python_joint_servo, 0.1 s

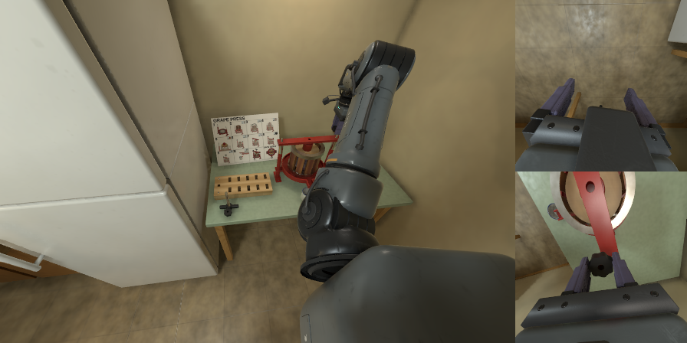R joints 28 131 -113 63 -20 63 -128, -159 -837 1072, 1 1 -100, 7 -100 -1, 41. L joints -11 -4 -8 118 -17 -108 23, 350 159 772, 0 0 -100, 0 -100 0, 94. Torso joints 477. Base. Head -85 46. Camera 166 -80 1531, 5 -69 -72, -100 -8 0
right.servo_j([0.485, 2.295, -1.981, 1.094, -0.355, 1.094, -2.233])
right.gripper.move(0.041)
left.servo_j([-0.197, -0.063, -0.144, 2.062, -0.289, -1.887, 0.405])
left.gripper.move(0.094)
torso.move(0.477)
base.move(0.000, 0.000, 0.000)
head.move(-1.492, 0.804)

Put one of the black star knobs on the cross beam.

right.servo_j([0.511, 2.230, -2.065, 0.941, -0.292, 1.187, -2.309])
right.gripper.move(0.035)
left.servo_j([-0.196, -0.062, -0.145, 2.061, -0.289, -1.887, 0.406])
head.move(-1.489, 0.804)
